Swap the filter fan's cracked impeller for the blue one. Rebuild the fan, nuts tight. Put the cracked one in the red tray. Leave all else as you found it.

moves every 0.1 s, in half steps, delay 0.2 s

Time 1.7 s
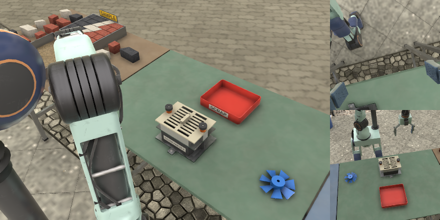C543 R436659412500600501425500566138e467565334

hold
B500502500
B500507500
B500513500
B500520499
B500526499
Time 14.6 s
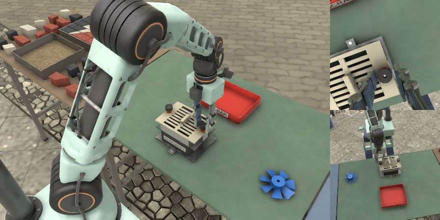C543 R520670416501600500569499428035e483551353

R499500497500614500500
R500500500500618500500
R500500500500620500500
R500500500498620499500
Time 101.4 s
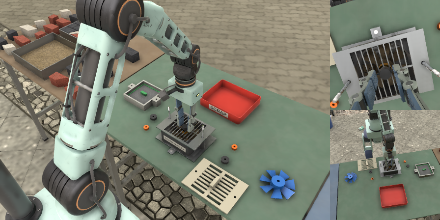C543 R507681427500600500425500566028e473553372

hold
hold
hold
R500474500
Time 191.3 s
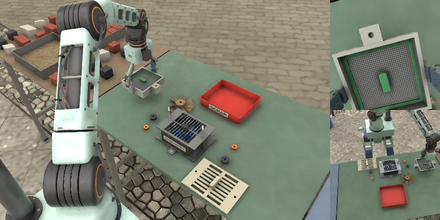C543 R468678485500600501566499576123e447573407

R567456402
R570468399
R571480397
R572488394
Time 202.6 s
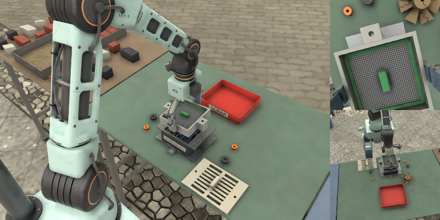C543 R506674427500600504565497576123e460550374

R499500502
hold
hold
R499502502
R500508500
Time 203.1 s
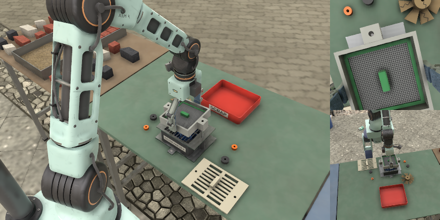C543 R506674427500600504565497576123e460550374

R502512501
R502514501
R502512501
R500500500500500500500
hold
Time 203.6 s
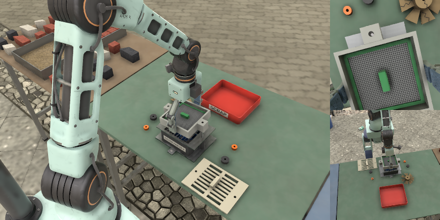C543 R506675427500600504565497576123e461550375

hold
hold
hold
hold
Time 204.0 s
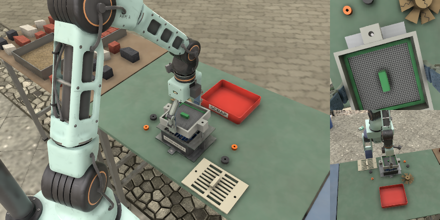C543 R506675427500600504565497576123e460550375

R502502501499500497500
R502506501
R502510501
R500500500500500500500
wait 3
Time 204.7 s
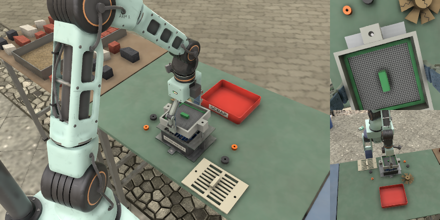C543 R506675427500600504565497576123e460550375

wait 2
R498500504
R498502506
R497502503
R496502498
R497502497
R500502496
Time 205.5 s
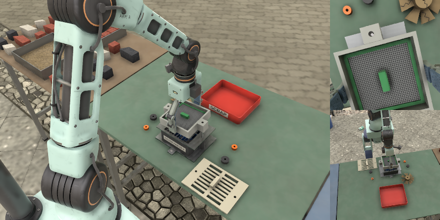C543 R506675427500600504565497576123e460550375

R503502497499498497500
R506500500
R506500502
R504500506
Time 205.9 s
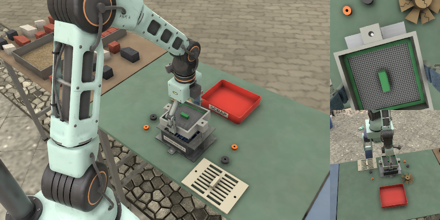C543 R506676427500600505565496576123e461550374

R500500506
R498500506
R498500504
R500500500
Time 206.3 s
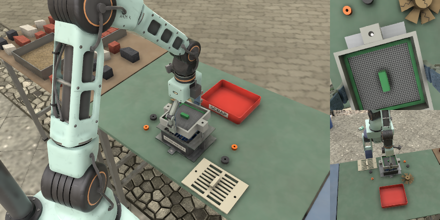C543 R506676427500600504565497576123e461550375

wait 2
R502502501
R500508500
R500512500
R500514500
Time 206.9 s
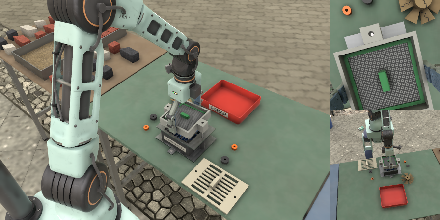C543 R506676427500600505565496576123e461550375

R500512500
R500512500
R500500500500500500500
R500496500498500499500
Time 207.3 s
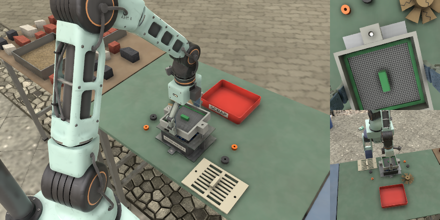C543 R506678427500600505565496576123e461551376

hold
hold
hold
hold
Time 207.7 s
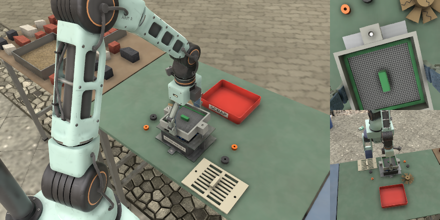C543 R506678427500600504565497576123e461551376

hold
R500500500499498497500
R500504500
R500510500
R500500500500500500500
R500498500
hold
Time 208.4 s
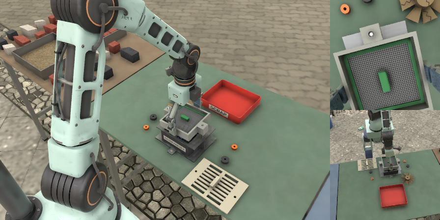C543 R506679427500600505565496576123e461551376

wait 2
R500498500498498499500
hold
R499500502
R498502506499498497500
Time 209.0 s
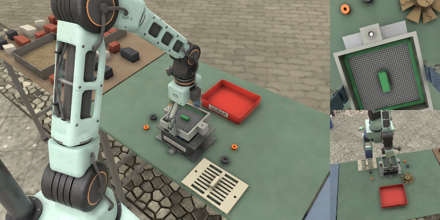C543 R506678427500600504565497576123e461551376

R497502503
R496502500
R497502497
R500502494
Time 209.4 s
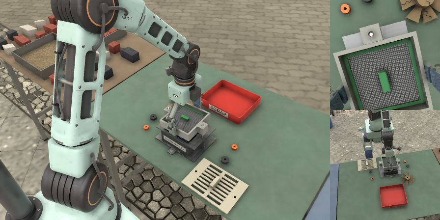C543 R506678427500600504565497576123e461551376

R502502494
R505502498
R506502500
R505502504
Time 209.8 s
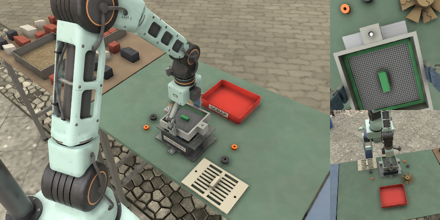C543 R506678427501600504565496576123e461551376

R500502504
R498502506
R498502504
R500502500
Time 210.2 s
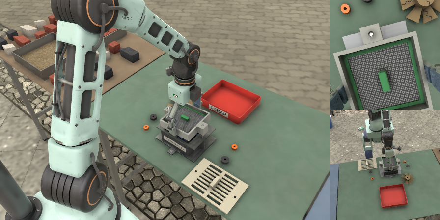C543 R506678427500600504565497576123e461551376

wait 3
R500508500
R500512500
R500498500500500500500
hold
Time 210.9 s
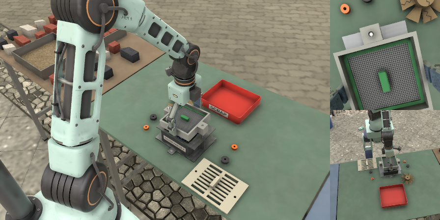C543 R506679427500600504565496576123e461551376

hold
hold
hold
hold
R498500499498498499500
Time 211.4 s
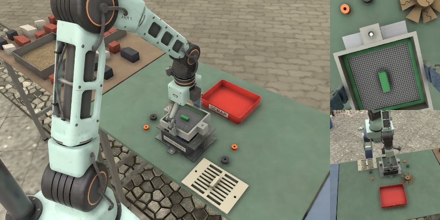C543 R506678427501600504565497576123e461551376

R498502499
R499502497
hold
R501502498
R503502499
R502502501
hold
R501502503
R499502502
R497502501
R498500499
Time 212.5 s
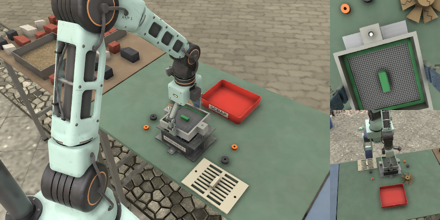C543 R506678427500600504565497576123e461551377

hold
R500500500
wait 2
R500504500
R500508500
R500512500
R500498500
R500490500
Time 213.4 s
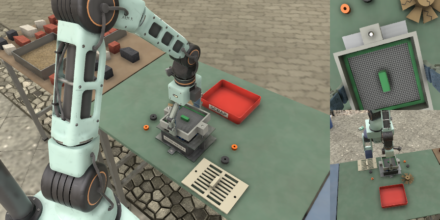C543 R506679427500600504565497576123e462551377

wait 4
R500496500
R500500500
R502504501
R502506501
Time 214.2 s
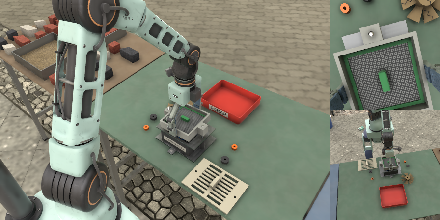C543 R506679427500600504565497576123e462551377

R502508501
hold
R500504500
hold
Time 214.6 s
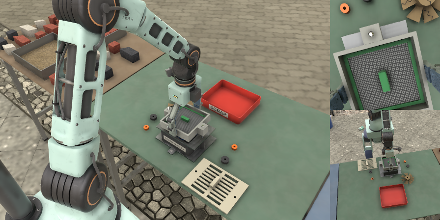C543 R506679427500600504565497576123e462552377

hold
R500504500
R500504500501500498500
R500506500
R500504500498500499500
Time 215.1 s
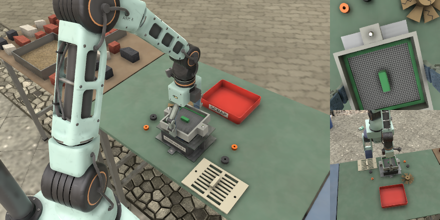C543 R506680427500600504565497576123e462552377

R500502500
R500504500498498499500
hold
R500506500499498497500
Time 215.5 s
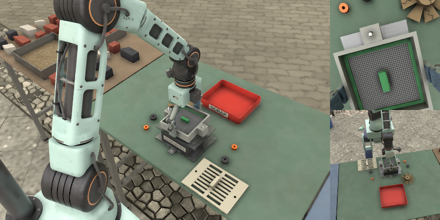C543 R506680427500600504565497576123e462552377

hold
R500504500
R500502500
R500502500500496500500
hold
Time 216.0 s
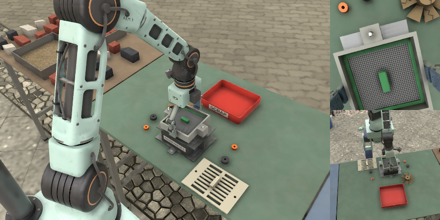C543 R506681427501600504565496576123e462552378

R500498500500500500500
hold
hold
hold
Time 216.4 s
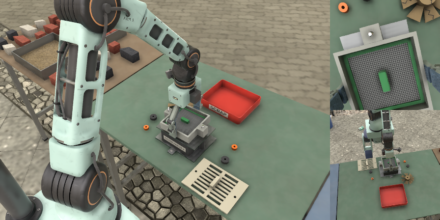C543 R506681427500600504565497576123e462552378

hold
R500502500
R500506500
R500510500
R500510500
R500512500
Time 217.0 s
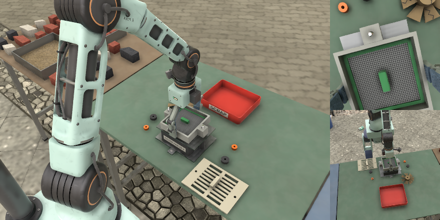C543 R506681427501600504565496576123e462552378

R500512500
R500500500
hold
hold
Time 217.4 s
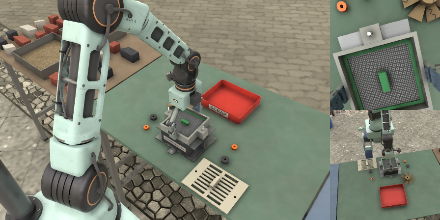C543 R506683427499600504565497576123e463553379

R500498500
hold
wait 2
R500500500499500502500
R500500500499500508500
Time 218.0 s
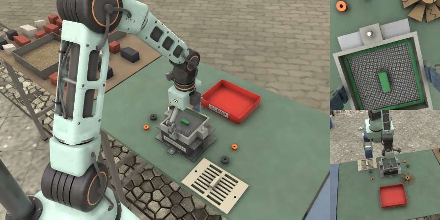C543 R506683427501600504565496576123e463553379

R502502501501500509500
R502504501
R500504500
R499506502500500500500
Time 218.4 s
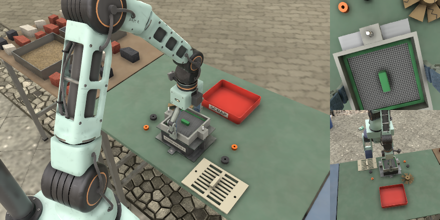C543 R507684427496600504565500576123e465554380

R500506500
R500508500
R500500500
hold
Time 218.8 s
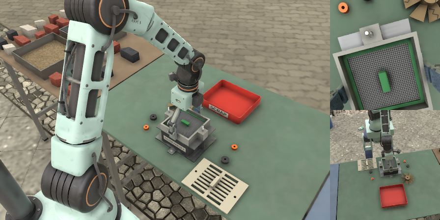C543 R507684427496600504565500576123e465554380

hold
hold
hold
hold
R500500500500500500515
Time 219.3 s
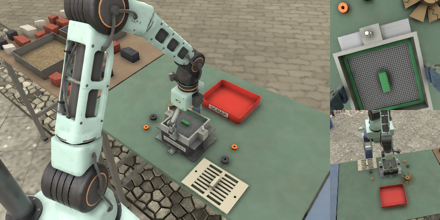C543 R507684427496600504565500576123e465554380

hold
hold
hold
hold
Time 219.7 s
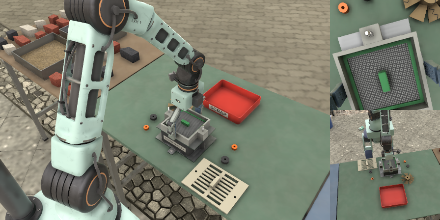C543 R507684427495600504565500576138e465554380

hold
R500472500496500494500
R501440498491500490500
R500408500
R502396496496498498500
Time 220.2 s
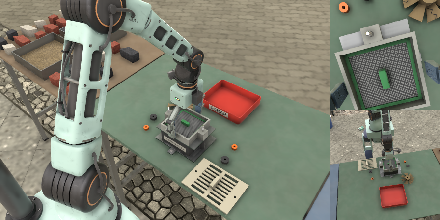C543 R507680427498600502565500576138e464553379

R507406483498480499500
R515426465500460500460
R525460439499446502460
R534488417499442502460
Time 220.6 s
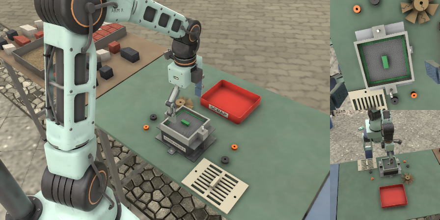C543 R507660425501600500557499582138e458547369

R544510399500440500460
R549522386500436500460
R549530382498434499460
R547540385498434499460
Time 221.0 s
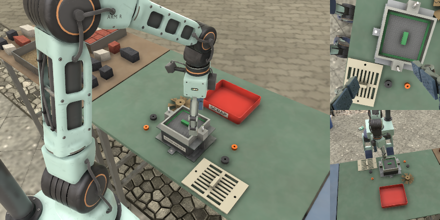C543 R516658406500600501517499599095e458544358

R540562404498434499461
R530582428498434499500
R519592454498436499500
R513588475498440499500
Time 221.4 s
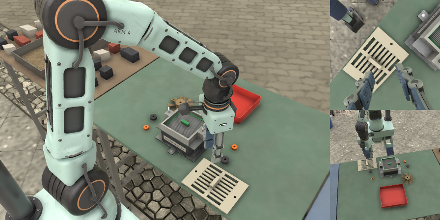C543 R525670384500600501468499595037e462544354

R506570490499444497500
R502548496501452498500
R498522499501470498500
hold
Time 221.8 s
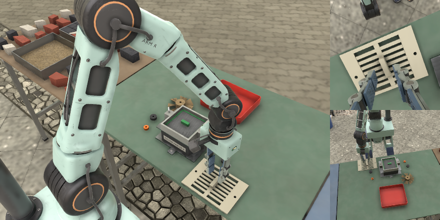C543 R527686379500600500431500572034e474549360

hold
R500500500
R500504500
R500516500
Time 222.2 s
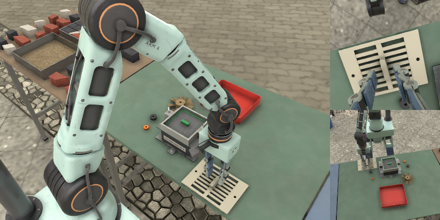C543 R527688379501600500425500566034e475549361

R500528500499502502500
R501532498
R501526498
R500514500
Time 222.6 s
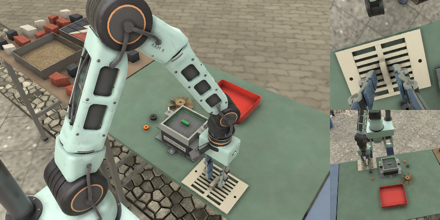C543 R527692379500600500425500567034e478551362

hold
R500500500
R500500500500500500466
hold
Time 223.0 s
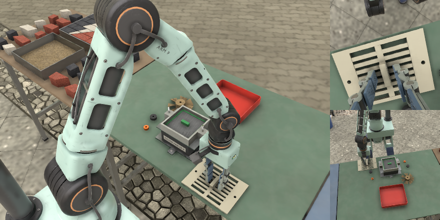C543 R527695378500600500425500567034e481553364

R500500500
hold
hold
hold
